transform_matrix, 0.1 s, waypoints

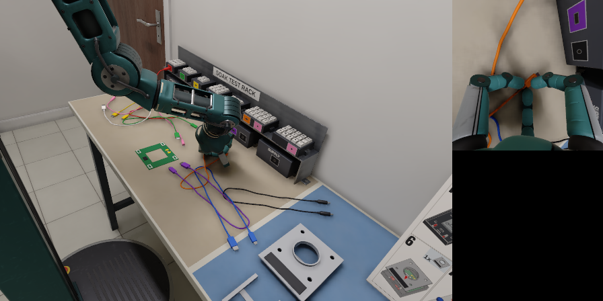R 451 -95 4, 48 9 -87, 58 -78 24, 14, tips 0 -15 137, 13 7 137, -13 8 136. Base. Camera -30 -603 554, 56 57 -60, 76 -64 9
matrix: 0.656 0.581 0.482 0.451 0.624 -0.776 0.086 -0.095 0.424 0.245 -0.872 0.004; gripper: 0.014; thumb: 0.000 -0.015 0.137; index: 0.013 0.007 0.137; middle: -0.013 0.008 0.136
base: 0.000 0.000 0.000

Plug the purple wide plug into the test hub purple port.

matrix: 0.661 0.582 0.474 0.451 0.623 -0.777 0.085 -0.095 0.418 0.239 -0.876 0.000; gripper: 0.000; thumb: 0.000 -0.007 0.137; index: 0.005 0.003 0.137; middle: -0.007 0.005 0.136
